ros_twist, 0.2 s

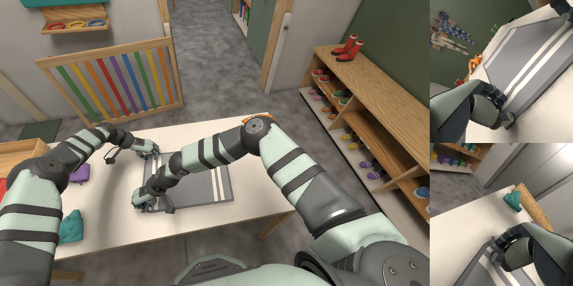R 390 172 14, 0 5 -100, 5 100 5, 14, tips 13 29 102, 17 54 103, 3 57 104, -10 56 102. L 587 156 15, 1 -5 -100, 6 100 -5, 24, tips 13 -20 105, 18 -57 105, 3 -56 105, -10 -57 102. Base. Head -12 54. Camera 126 -14 692, 57 -12 -81, -21 -98 0

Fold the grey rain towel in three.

right_twist: {linear: {x: 0.000, y: 0.000, z: 0.000}, angular: {x: 0.00, y: 0.00, z: 0.00}}
right_gripper: {position: 0.000}
right_thumb: {thumb_x: 0.005, thumb_y: 0.033, thumb_z: -0.016}
right_index: {index_x: 0.000, index_y: -0.020, index_z: -0.007}
right_middle: {middle_x: 0.000, middle_y: -0.014, middle_z: -0.006}
right_ring: {ring_x: 0.000, ring_y: -0.009, ring_z: 0.000}
left_twist: {linear: {x: 0.000, y: 0.000, z: 0.000}, angular: {x: 0.00, y: 0.00, z: 0.00}}
left_gripper: {position: 0.016}
left_thumb: {thumb_x: 0.000, thumb_y: -0.010, thumb_z: 0.001}
left_index: {index_x: 0.000, index_y: 0.014, index_z: 0.000}
left_middle: {middle_x: 0.000, middle_y: 0.018, middle_z: 0.000}
left_ring: {ring_x: 0.000, ring_y: 0.019, ring_z: 0.000}
cmd_vel: {linear: {x: 0.000, y: 0.000}, angular: {z: 0.00}}
head: {pan: 0.00, tilt: 0.00}
